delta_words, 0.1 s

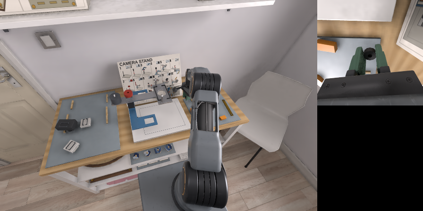R 198 685 656, 0 100 0, -46 0 89, 23. Base. Head -15 50. Camera 738, 0 77 64, 100 0 0

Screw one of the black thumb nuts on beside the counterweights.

R left 15 up 45 near 16 ccw 6 close 23 E500500
